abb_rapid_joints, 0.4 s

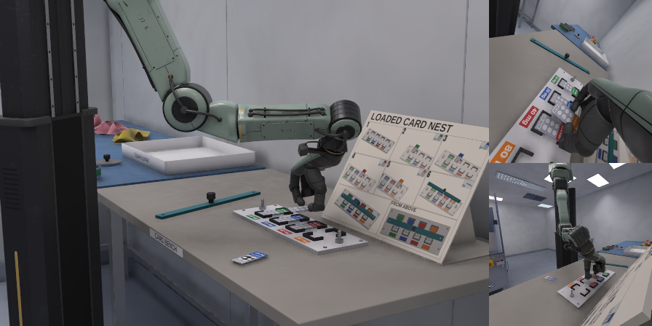R joints -20 17 74 35 -108 -113, 441 242 898, -1 3 -100, -75 66 2, 16, tips 22 31 129, 24 79 130, 8 54 78, -14 50 69. Torso joints 816. Base. Camera 976 -1319 1326, -40 90 -19, 91 41 -1
MoveAbsJ [-20.0,17.2,74.4,35.2,-108.2,-113.0], vmax, fine, tool0;
g_MoveTo 16.0;
Set_thumb [22.5,31.5,128.8];
Set_index [23.6,79.3,129.9];
Set_middle [8.3,53.8,78.0];
Set_ring [-13.5,50.4,69.5];
Set_torso [815.9];
Set_base [0.0,0.0,0.0];

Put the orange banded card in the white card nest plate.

MoveAbsJ [-14.3,28.4,55.4,26.7,-111.2,-132.9], vmax, fine, tool0;
g_MoveTo 12.7;
Set_thumb [22.5,32.5,127.5];
Set_index [24.1,75.6,128.7];
Set_middle [8.3,53.4,78.2];
Set_ring [-13.5,50.0,69.9];
